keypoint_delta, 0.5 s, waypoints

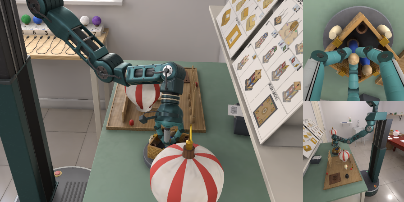R 64 749 897, 0 100 2, 17 -2 99, 9, tips 0 -13 150, 11 6 151, -11 6 151. Base. Camera 838, 0 54 84, 100 -1 0

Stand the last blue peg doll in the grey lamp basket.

R501475500498500490501499510t500495500i504503500m496503500 B500500500
